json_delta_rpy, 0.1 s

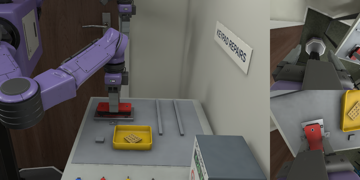R 420 -248 43, 0 0 -100, -16 -99 0, 47. L 488 94 195, 0 0 -100, 0 -100 0, 94. Camera 373 -1024 481, 13 89 -44, 99 -14 2

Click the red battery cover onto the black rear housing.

{"right": {"position": {"x": 0.2, "y": 0.0, "z": -1.3}, "grip": 0.38}}
